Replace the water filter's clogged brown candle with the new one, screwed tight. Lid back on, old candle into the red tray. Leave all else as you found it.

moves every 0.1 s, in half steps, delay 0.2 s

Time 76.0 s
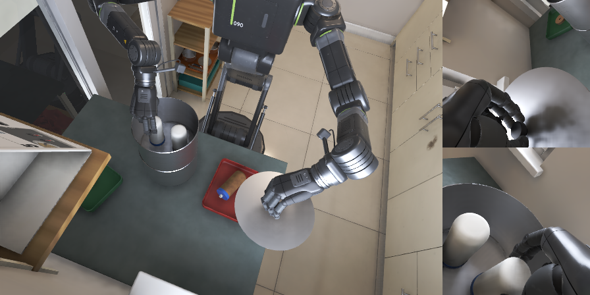C561 R464688372500600500480500402043t516518624i524576625m507576625r489543556l478542550e419639457 L554665301493595471599509505017t514468624i521437625m504437624r488441622l472439609e611650377

R498504501501614502500
R500504503501614502500e567490412
R500504503501616502500i499490498m500488497e570464419 Le497504500
R498504504503614503500e575438428
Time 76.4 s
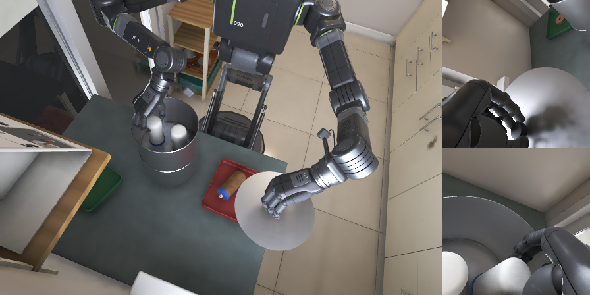C561 R464688372501600500416501445043t515517624i524575625m506575625r489543556l478542550e430639441 L554665301493595471599509505017t514468624i521437625m504437624r488441622l472439609e611650377

R498504504503614503500t502525494m500489497e578432437
R498504504501616502500e578444444 Lt500486496i500510497m501505498
R498504504503612500500e576450454
R498504504500596500500t503526494i498489498m499487497e567460464
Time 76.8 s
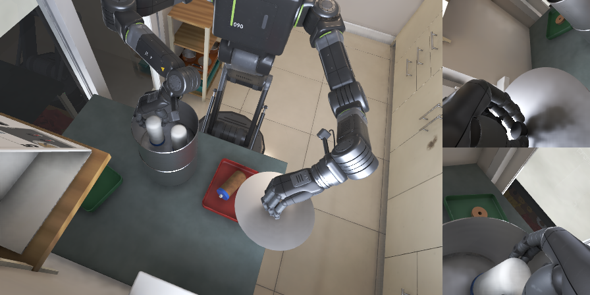C561 R464688372500600500402500521043t515517624i525576625m506576625r489543556l478542550e445626428 L554665301493596471599509505017t514468624i521437625m504437624r488441622l472439609e611650377

R498502504500576500500t504528493i498488498m499486496e552474474
R498502504500544500500
hold
R498504504500504500500
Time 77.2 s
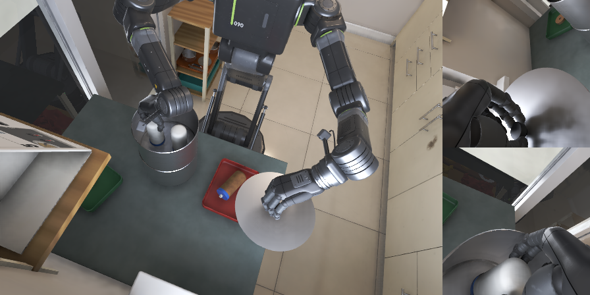C561 R464688372500600500433500574043t515518624i524576625m505576625r489543556l478542550e454620423 L554665301493595471599509505017t512469624i521438625m504436625r488441622l472439609e611650377

Lt503485495i499508497
hold
Rt501514497i499494499m500493498
Rt499500500i500499500m500499500
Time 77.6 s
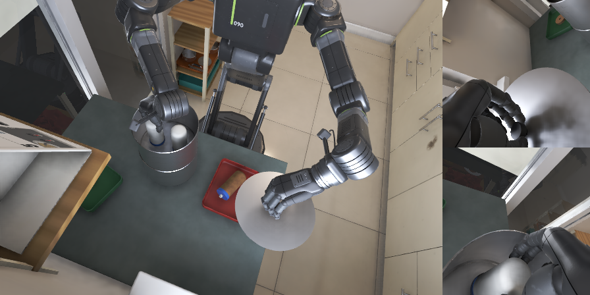C561 R464688372500600500436500576043t515518624i524576625m505576625r489543556l478542550e455620423 L554665301493595471599509505017t512469624i521438625m504436625r488441622l472439609e611650377

Rt500499500i500501500m500501500
Rt500499500i500502500m500502500
R500504503500498500500t500499500i500502500m500502500
Rt500498500i500503500m500503500
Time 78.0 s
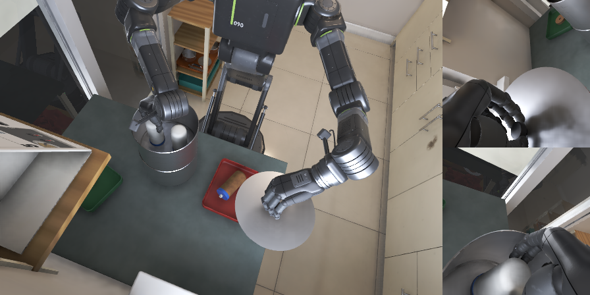C561 R464688372500600500436500576047t515515624i524577625m505577625r489543556l478542550e455621423 L554665301493595471599509505017t513468624i521438625m504436625r488441622l472439609e611650377

R498498504500492500500t500495500i500504500m500504500r500498504l500499503
R498496504500480500500t500497500m501503500
R498496504500454500500r500498507l501498506e492478512
R498498504500420500500r500500504l501499503
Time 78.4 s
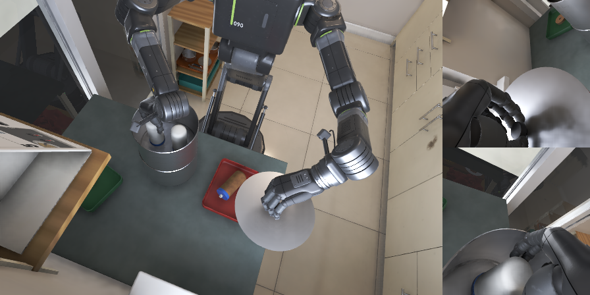C561 R464689372500600500432500574054t515512624i524581625m505581625r490542558l478541552e454620423 L554665301493595471599509505017t513468624i521438625m504436625r488441622l472439609e611650377

R498496504500396500500r500500504
R497496505500388500500l500500502e455464543 Lt503485495
R495498504499386498500r500500502
R495498504499386498500r500500502e440476559
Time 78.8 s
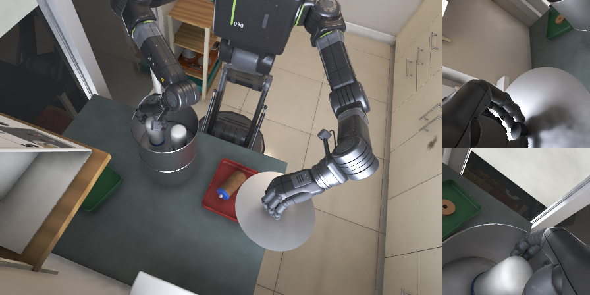C561 R464689372499600500403499524055t515511624i524582625m506581625r490541563l478540556e448613430 L555665301493595471599509505017t513468624i521438625m504436625r488441622l472439609e611650377

R495498504500384500500m501502500l501500502
R497496503500386500500m501502500r500499501e431496574
R500496503500386497500
R500496503499386498500m499500500e435514581
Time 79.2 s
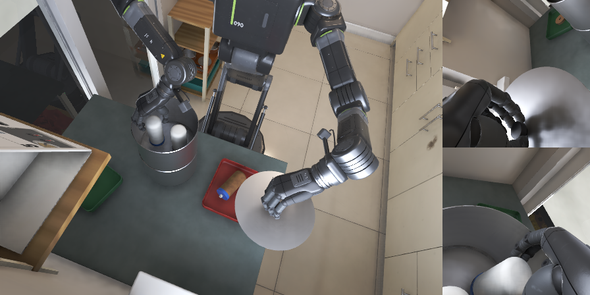C561 R464689372499600500416500446056t515511624i524582625m507582625r490541566l479540559e435610443 L554665301493595471599509505017t513468624i521438625m504436625r488441622l472439609e611650377

R500496503499392498500
R500496503499406498500
R498496501499414498500e472514542
R497496500499422498500
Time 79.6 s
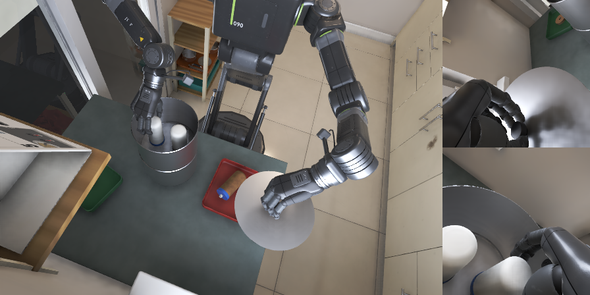C561 R464689373499600501477501403056t515511624i524582625m506582625r490540566l479540559e424613457 L554665301493595471599509505017t513468624i521438625m504436625r488441622l472439609e611650377

R499496498499428498500e481530518
R500496500499434498500e478558511
R498498501499432498500e478578505
R498496501499426498500e486586493
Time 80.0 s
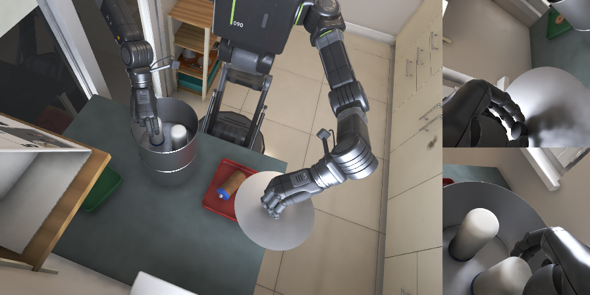C561 R464688372499600501530501405056t515511624i524582625m506582625r490540566l479540559e420619462 L554665301493595471599509505017t513468624i521438625m504436625r488441622l472439609e611650377

R500498503499422498500e498586479
R500498503499416498500e509574464 Lt503485496
R500500503500404500500
R503496500498400501500
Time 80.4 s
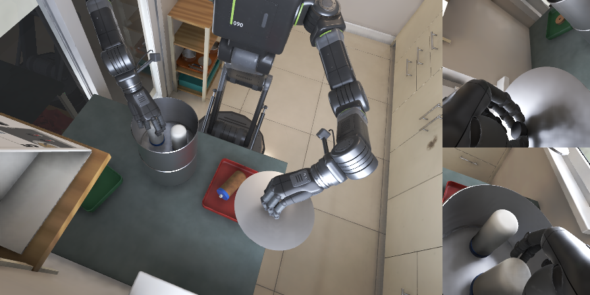C561 R463688372500600500573500432056t515511624i524582625m506582625r490540566l479540559e419635458 L554665301493595471599509505017t513468624i521438625m504436625r488441622l472439609e611650377

R504496502497410500500
R504498502500434500500
R501498502500466500500
R500496503
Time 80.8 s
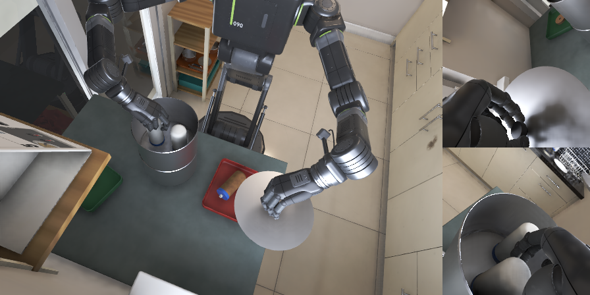C561 R464688372501600500599499490056t515511624i524582625m506582625r490540566l479540559e426640446 L554665301493595471599509505017t514468624i521437625m504436624r488441622l472439609e611650377

hold
hold
hold
hold
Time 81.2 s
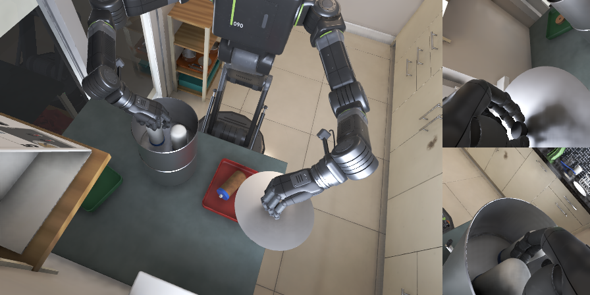C561 R464688372501600500600499499056t515511624i524582625m506582625r490540566l479540559e427640445 L554665301493595471599509505017t514468624i521437625m504436624r488441622l472439609e611650377

Rt500505500i500495500m500496500
Rm500495500
Rt500505500i500495500m500495500
R500498503501502502500t500504500i499496500m501495500
R500498503500514500500t501506500i499497500m500498500e494492508
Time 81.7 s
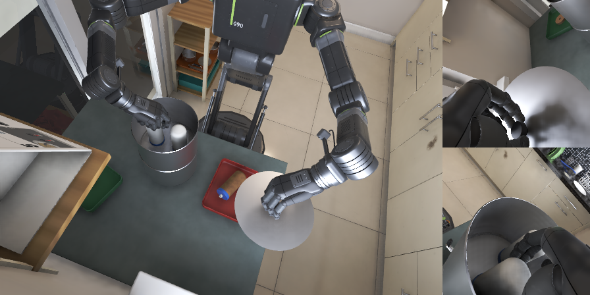C561 R464688372500600500600500499048t515515624i524578625m506578625r490540566l479540559e427640445 L554665301493595471599509505017t514468624i521437625m504436624r488441622l472439609e611650377

R500498503500532500500t502518497i499492499m500492498r500500497l500500498
R498498504498564501500t503529493i499487498m499487496
R500498503500592500500t503529492i498485497r500500497l501500497
R501498504500600500500t502528493i498484497m500485496r500500497e465472567
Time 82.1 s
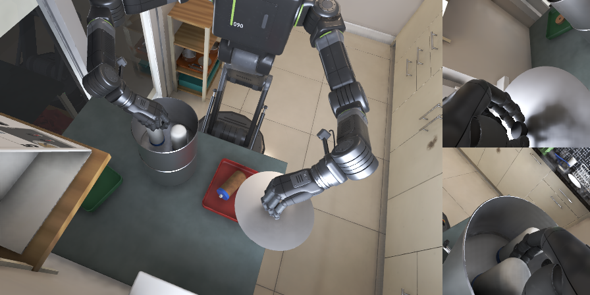C561 R463688372500600500599500483045t515517624i524577625m506577625r490540564l479540558e423639450 L554665301493595471599509505017t514468624i521437625m504436624r488441622l472439609e611650377

R503498503500592500500t502525494i498485497m500486496l501501498
R501498502500586500500t501521496i499488498m500489497r500500497l500500498e487456534
R501498502499582498500t501518497i499490499m500491498l500500498
R501498502500578500500t501516497i499491499m500492498r500501497l500500498
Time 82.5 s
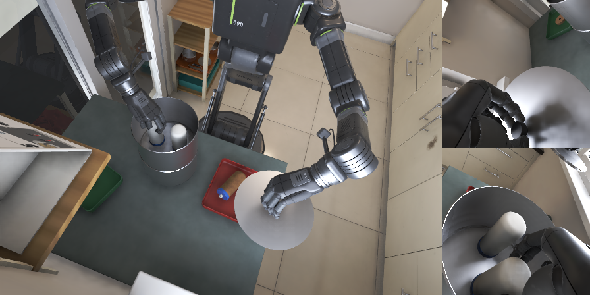C561 R463688372500600500567501426044t515518624i524576625m506576625r490540561l479540555e418632461 L554665301493595471599509505017t514468624i521437625m504436624r488441622l472439609e611650377

R501498502500578500500t501514498i499492499m500493499r500501497l500501498e508466494
R501500502500578500500t501512498i499493499m500494499l500501498
R500498503500578500500r500501498l500501498
R500500503500586500500e522482461
